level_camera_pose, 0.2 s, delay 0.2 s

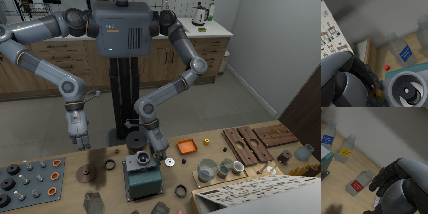R -251 620 446, 0 100 0, 26 0 -96, 36, tips 17 20 124, 26 73 125, 6 73 124, -13 40 66. L 36 695 441, 0 100 0, -63 0 77, 17, tips 16 -29 123, 25 -61 125, 6 -63 124, -14 -43 56. Base. Camera 915, 6 68 73, 100 -8 0
R437655361500600500526500404036t500500500i500500500m500500500r500500500 L509674360500600500437500577017t500500500i500500500m500500500r500500500 B500500500

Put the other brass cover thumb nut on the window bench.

R438655362500600500526500404036 L509668360500600500437500577002t501489497i499508498m500505498
